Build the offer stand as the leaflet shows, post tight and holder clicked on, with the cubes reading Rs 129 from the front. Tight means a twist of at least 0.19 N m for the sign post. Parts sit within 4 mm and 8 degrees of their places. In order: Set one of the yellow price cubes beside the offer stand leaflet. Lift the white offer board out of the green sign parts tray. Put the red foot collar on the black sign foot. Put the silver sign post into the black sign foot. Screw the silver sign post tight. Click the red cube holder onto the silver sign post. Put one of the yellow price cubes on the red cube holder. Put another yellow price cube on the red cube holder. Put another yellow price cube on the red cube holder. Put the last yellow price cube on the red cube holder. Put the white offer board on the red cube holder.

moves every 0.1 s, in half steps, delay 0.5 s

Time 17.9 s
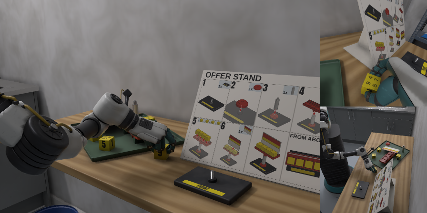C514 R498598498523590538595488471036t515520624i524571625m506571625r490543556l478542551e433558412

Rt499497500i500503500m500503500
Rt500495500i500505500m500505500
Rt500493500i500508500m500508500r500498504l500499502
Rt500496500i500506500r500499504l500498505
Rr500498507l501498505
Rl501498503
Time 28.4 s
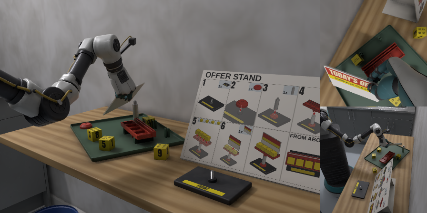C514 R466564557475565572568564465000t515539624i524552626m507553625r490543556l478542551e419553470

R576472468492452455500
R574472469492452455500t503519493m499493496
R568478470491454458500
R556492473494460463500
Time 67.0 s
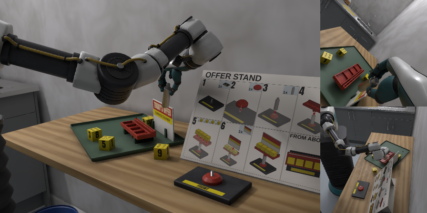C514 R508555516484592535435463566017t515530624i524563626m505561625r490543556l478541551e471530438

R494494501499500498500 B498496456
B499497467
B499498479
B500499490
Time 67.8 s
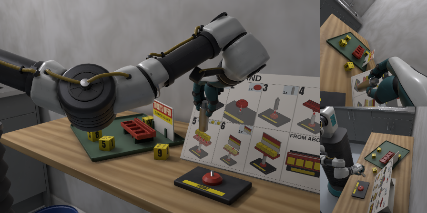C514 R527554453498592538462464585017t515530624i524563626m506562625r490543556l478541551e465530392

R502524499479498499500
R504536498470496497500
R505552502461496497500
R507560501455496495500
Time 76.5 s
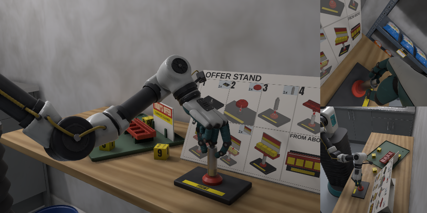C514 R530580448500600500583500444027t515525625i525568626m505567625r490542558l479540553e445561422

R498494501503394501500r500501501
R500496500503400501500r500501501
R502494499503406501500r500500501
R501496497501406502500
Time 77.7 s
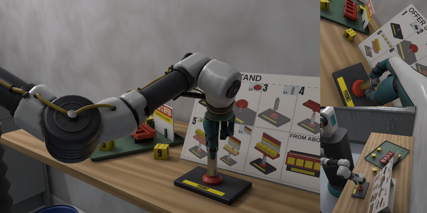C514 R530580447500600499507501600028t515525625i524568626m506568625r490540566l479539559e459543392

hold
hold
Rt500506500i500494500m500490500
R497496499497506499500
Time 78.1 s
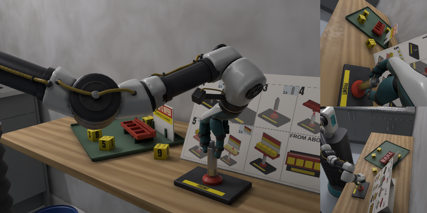C514 R530580448500600501461499592028t515525625i524568626m506568625r490540566l479539559e465535411

R497496499497530499500t500506500i500494500m500495500
R496496497499556498500t500504499i500498499
R496496495500572500500t501510497i499495498m499495497r500501498l500500499
R496498497502582499500t502516495i499492497m499492496r500500497l500500497
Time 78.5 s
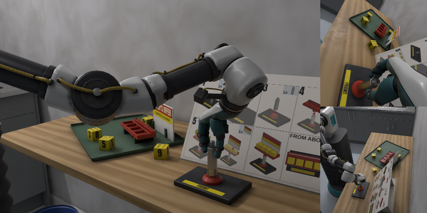C514 R530580448500600501459499591028t515525625i524568626m506568625r490540566l479539559e466535411

R497496499502590499500t503517494i498490497m499490495r500500497
R496496500502596499500t502516495m500490496r500500497l501501497
R496496500502598499500r500500497
R496496502502600499500r500500497l501501498
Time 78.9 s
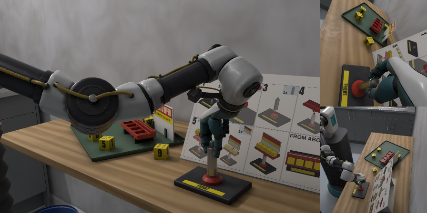C514 R530580448500600499475501597020t515528625i524563626m507563626r490540566l479539559e463539404

R496496502500600500500r500500497l500500498
R496496502500604500500
R496496502499610498500r500501497l500500498
R498494501499614498500
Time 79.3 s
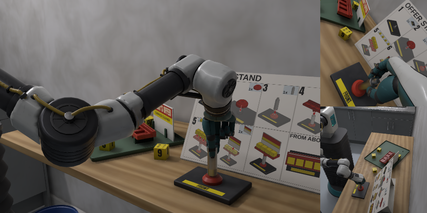C514 R530580447500600499531501595017t515531624i524563625m506562625r490540562l479539556e456544386

R498494501499616498500
R498496501497618499500t503516495r499501499l500501499
R498496501497616499500
R498494501498618501500
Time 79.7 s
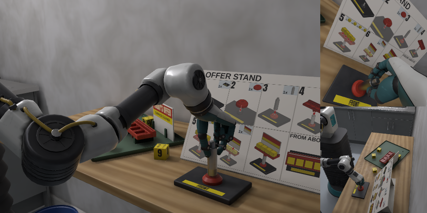C514 R530580448499600500583501556017t514531624i524563625m506562625r490540559l479540554e450552384

R497494499498616501500m500492497r500502499l500501499
R498494501498616501500
R498494501497612499500
R498494501497608499500
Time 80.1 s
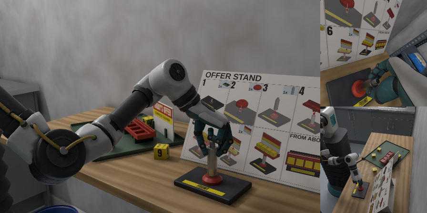C514 R530580448500600501599500485017t515530624i524563625m506561625r490541557l479541552e445563407

R496494500497580499500
R496494500498542501500
hold
R497494499500502500500t505517495i499492498m499492496
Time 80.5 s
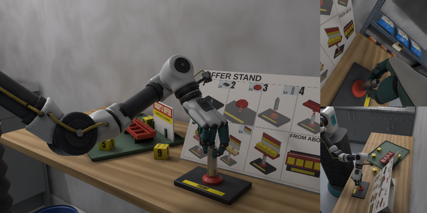C514 R530580448500600501561501421017t514529624i524562625m507561625r490543556l478542551e448557430

Rt505515496i499494498m499493497
Rt504512497i499495498m499494497
Rt503509498i499496499m500496498
Rt500503500i500498500m500499500
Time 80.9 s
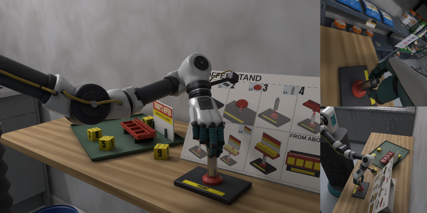C514 R530580448500600499512499401017t514530624i524562625m507562625r490543556l478542551e453545442

R497496499500490500500t499499500i500501500m500501500
R497496499500458500500t500497500i500503500m500503500
R497496499500426500500t500496500i500504500m500504500
R497496499500404500500
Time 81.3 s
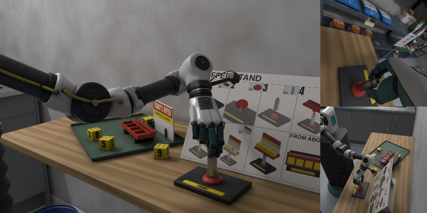C514 R530580448500600500511499401018t515529624i524562625m506561625r490543556l478542551e453544442

R496496500500392500500t500499500i500503500m500503500r500499502l500499501
R496498500500386500500r500496504l501497503
R496498500500384500500r500499505l500499504
R497496499500384500500r500499503l500499503
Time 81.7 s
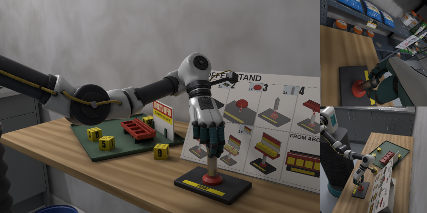C514 R530580448500600500521500402022t514527625i524564626m506563626r490543556l478542551e452547440

R497496499500384500500m501501500r500501505l501499505
R497496499500382500500t501501500
R496496502503382501500l501500504
R496496502503388501500r500500502l500500502
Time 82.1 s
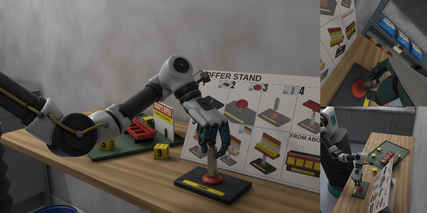C514 R530580448500600500577500436028t514525625i524568626m506567626r490541558l478541552e446560425

R498496501504390503500
R497496499501398502500r500499501
R499494498503404501500
R500494500503406501500
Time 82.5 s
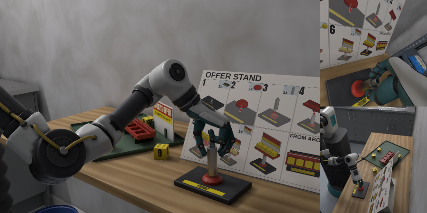C514 R530580447501600498600500508028t514525625i524568626m506568626r490541564l479539558e446561400

R502496499501406502500
R502496499501404502500
R500496500501408502500
R496494502501418502500
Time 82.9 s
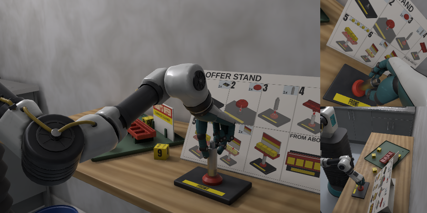C514 R530580448500600498569501573028t515526625i524568626m507568626r490541566l479539560e451549382

R496496502500424500500
R495496503500438500500
R494494501500464500500
hold
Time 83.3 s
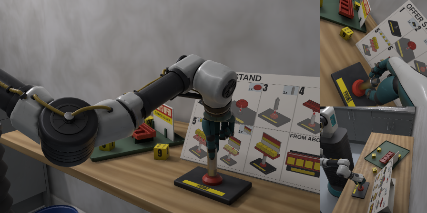C514 R530580447501600499514501599028t515526625i524568626m507568626r490540566l479539560e458544390

hold
hold
R496496500
hold
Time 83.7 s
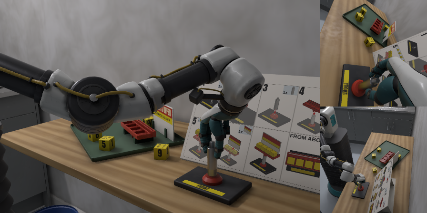C514 R531580448500600500464500593028t515526625i524568626m507568626r490540566l479539560e465536409

hold
R496496502
hold
hold
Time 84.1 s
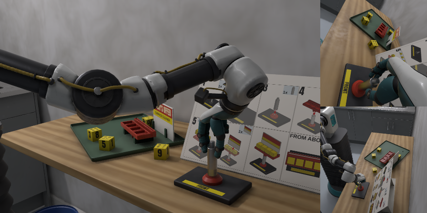C514 R530580447500600500459500591028t515526625i524568626m507568626r490540566l479539560e466535412

hold
R493496499t500506500i500494500m500494500
R493496499500506500500
R496496497499530498500i500494500m500494500
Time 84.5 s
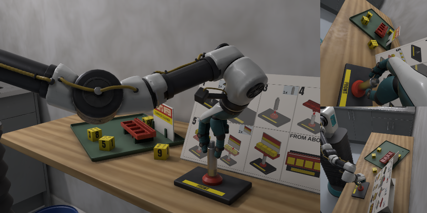C514 R530580448500600500459500591028t515526625i524568626m507568626r490540566l479539560e466535412

R496496497499556498500t500500499i500494500m500494500
R495498498500572500500t501508498i499495499m499497499l500500499
R495498498502582499500t502515496i498493497m499495497r500500497l501500497
R496498497502590499500t503520494i498492496m499493495
R496496500502594499500m500492496r500500497l501501497
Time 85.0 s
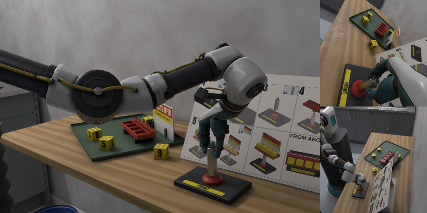C514 R530580448500600500460500592021t515528625i524564626m507564626r490540566l479539560e466535412

R496496502502594499500t503517495i498490497r500500497l501500497
R496496502502594499500t503516495l500500498
R496496502502600499500t504516495r500500497l500500498
R496496502500604500500
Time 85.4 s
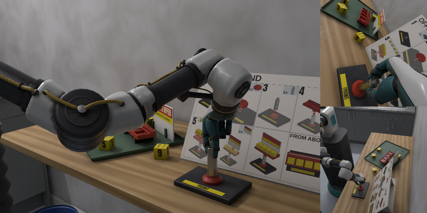C514 R530580448500600499500501600018t514530624i524563626m506562626r490540565l479539558e460543395

R496496502499610498500r500501497l500501498
R499496503499612498500
R498496501499616498500
R498496501500618500500r499501498l500501499
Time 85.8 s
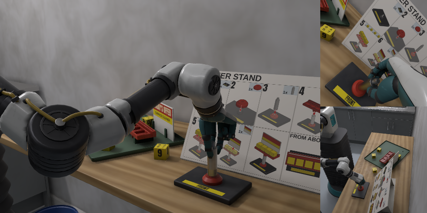C514 R530580447500600499558501581017t514531624i524563626m506563625r490540561l479539555e453547382

R498496501498620501500
R498496501498618501500
R498494501496616500500r500502499l500501499
R498494501496618500500
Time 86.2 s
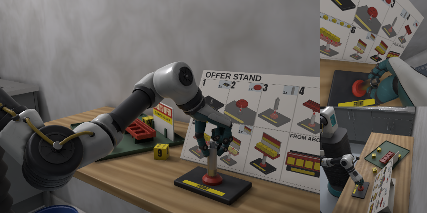C514 R530580448500600500597500525017t514531624i524563626m506563625r490541558l479540553e447558393

R498494501498614501500
R498494501498608501500
R497494499498584501500
R496494500497546499500
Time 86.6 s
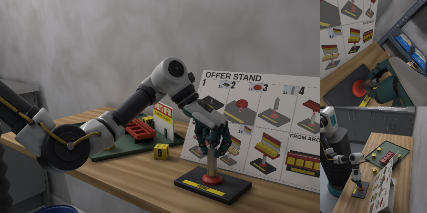C514 R530580448500600502587501451017t514530624i524563626m506562625r490542556l478541552e445562418

hold
hold
R497494499
hold
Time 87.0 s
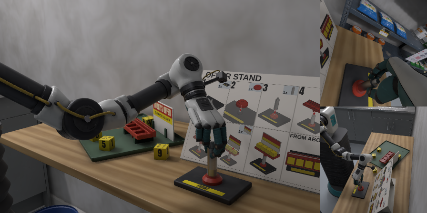C514 R530581448500600501531501405017t514530624i524562625m506562625r490543556l478542551e451550437

Rt503513497i499493498m500495498
Rt501505499i500498499m500498499
R497496499500492500500t500499500i500501500m500501500
R497496499500464500500t500497500i500503500m500503500
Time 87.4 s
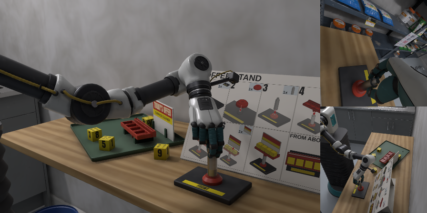C514 R530581448501600500512500401017t514530624i524562625m506562625r490543556l478542551e453545441

R497496499500430500500t500496500i500504500m500504500
R497496499500404500500
R496496500500392500500i500503500m500502500r500499501l500499501
R496496500500386500500t501500500m500501500r500499502
R496496500500384500500m500501500r500498506l501498505
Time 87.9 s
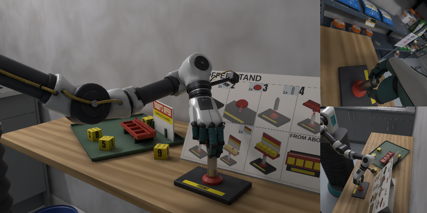C514 R530580448501600500513500401019t514529624i524563626m506563625r490543556l478542551e453545441

R497496499500384500500r500499504l501499503
R498498501500384500500r500499506l501499506
R498496501500384500500r500499505
R496496502502384499500r500498503l500499504
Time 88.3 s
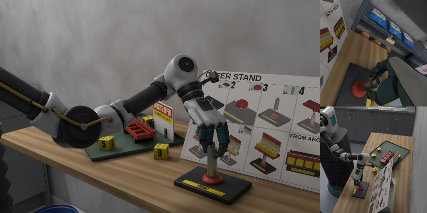C514 R530580448500600500563500422027t514525624i524567626m506567625r490543556l478542551e447558430

R496496500503386501500r500500502
R496496500503392501500r500500501
R499494498503396501500
R500496500503402501500
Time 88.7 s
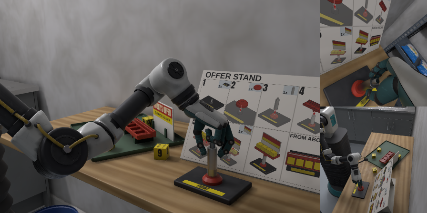C514 R530580448500600499599500487028t515526624i524568626m506568625r490541562l478540556e445563407

R502494499501406502500
R502496499501408502500
R500494500501404502500
R498496501503408501500
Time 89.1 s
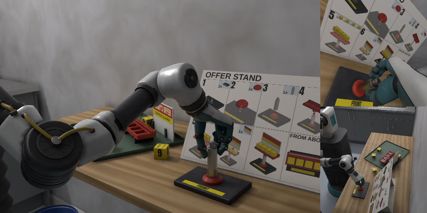C514 R530581448500600499581500558028t515526624i524568626m506568625r490540566l478539559e450552384

R497496504502416499500
R498496501499424498500
R495496503499436498500
R494494501498460501500
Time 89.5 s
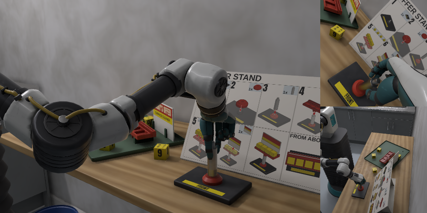C514 R530580447500600499531501595028t515526624i524568626m506568625r490540566l478539560e456545386

hold
hold
hold
R495496498
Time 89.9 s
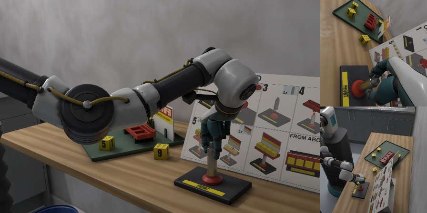C514 R531581448501600500475500597028t515526624i524568626m506568625r490540566l478539560e463539404

hold
Rt500505500i500494500m500495500
R496496500502502499500
R496496500502514499500t500505500i500494500m500495500
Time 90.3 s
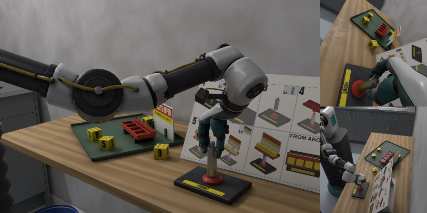C514 R530580448500600500458500591028t515526624i524568626m506568625r490540566l478539560e466535413

R496496497500538500500t501500500i499494500m500495500
R496496497499562498500t501503499i499498499m500499499
R496496497500576500500t501510497i499495498m500496498r500500499l501501499
R496496497502584499500t502517495i498492497m499494497r500500497l501500497
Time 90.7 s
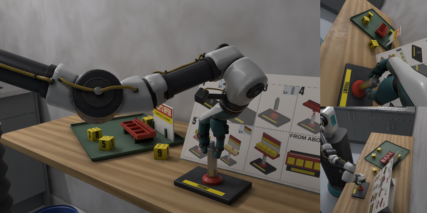C514 R530580448500600500458500591023t515528625i524565626m506565625r490540566l478539560e466535412

R496496500502592499500t502518495i498491497m499491497l501500497
R496496500502596499500i498490497m499491496r500500497l501500497
R496496502502596499500r500500497l501501497
R498496501502594499500t503516495
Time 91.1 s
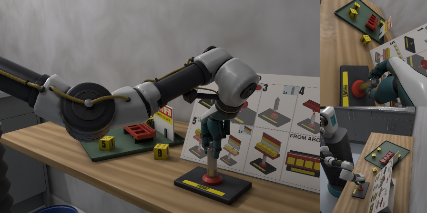C514 R530580448501600499485501599020t515528625i524563626m507563626r490540566l478539560e463540403

R498496501499600498500r500500497l500500498
R498496501499604498500l500500498
R498496501500610500500r500501497l500500498
R498496501500614500500
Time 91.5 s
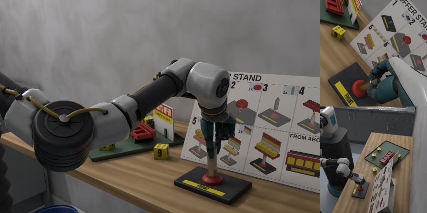C514 R530581448500600500543500590017t514531624i524563626m506563625r490540562l479539556e455545385

R498496501500618500500
R498496501497620499500r499501499l500501499
R498496501497618499500
R498494501498618501500
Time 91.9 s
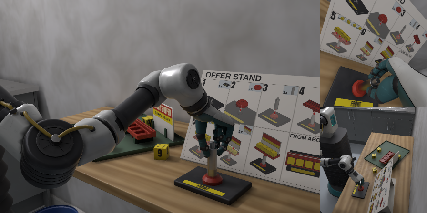C514 R530581448500600500589500546017t514531624i524563626m506563625r490540559l479540553e449553385

R497494499498618501500m500493497r500501499l500501499
R497494499498614501500
R497494499498610501500
R497494499498602501500
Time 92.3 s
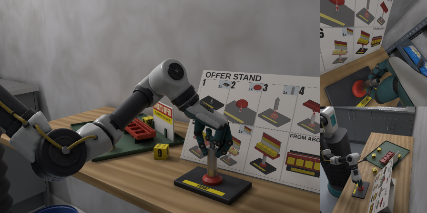C514 R530581448500600501596500472017t514530624i524562626m505562625r490541557l479541552e445563408

R496494500498572501500
R496494500498536501500
hold
hold
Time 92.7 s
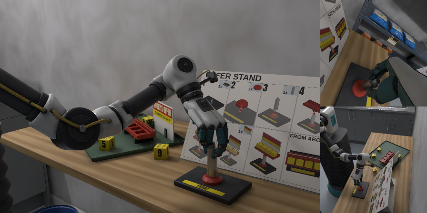C514 R530581448501600501550500413017t514530624i524562626m506562625r490542556l478542551e448557431

hold
hold
Rt502510497i499494498m500496498r500501500
R497496499500492500500t500502500i500499500m500499500r500501500
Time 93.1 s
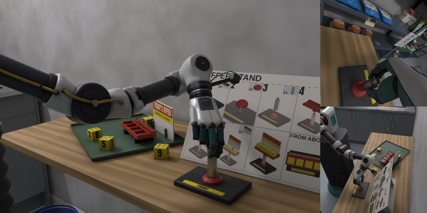C514 R530581448500600500511500401017t514530624i524562625m506562625r490542556l478542551e453545442

R497496499500462500500t500498500i500502500m500502500r500499500
R497496499500430500500t500496500i500504500m500504500r500499500
R497496499500404500500i500504500m500504500
R497496499500392500500m500502500
R496498500500386500500i500502500m500501500r500500503l500499503
R496496500502384499500t501500500r500499503
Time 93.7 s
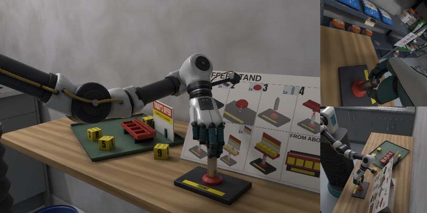C514 R530581448500600500512500401018t514529624i524562626m506563625r490543556l478542551e453545442

R496496500502384499500m501501500r500499507l501498506
R497496499502382499500l500499504
R497496499500382500500l500500503
R498496501500382500500r500500502l500500502
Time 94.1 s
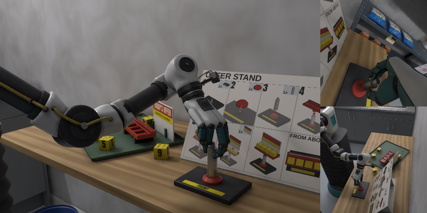C514 R530581448500600500562500422026t514526624i524567626m505567625r490542556l478542551e447557430

R496496502502386499500r500500502
R496496502503392501500r500500502
R497496499503396501500l501500501
R500494500503402501500
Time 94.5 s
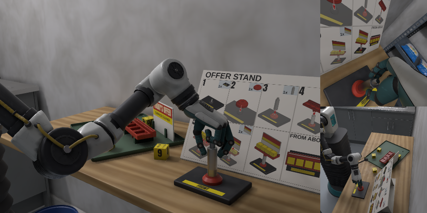C514 R530581448500600500599500486027t515526624i524568626m506567625r490540563l478540556e445563407

R502494499503406501500
R502496499501406502500
R502496499501406502500
R498496501501410502500
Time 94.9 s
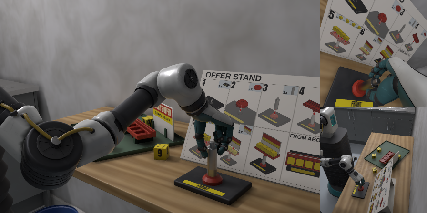C514 R530581448501600499581500559027t515526624i524568626m506568625r490540565l478540558e450552385

R496494502500416500500
R496496502500422500500
R496494502500436500500
R494494501500462500500
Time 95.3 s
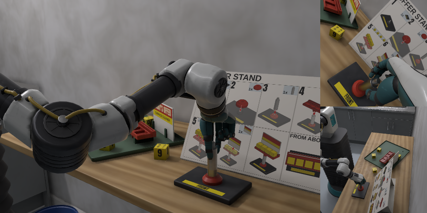C514 R530581447501600499531501595027t515526624i524568626m506568625r490541566l479540559e456545386

R493494499
hold
hold
hold
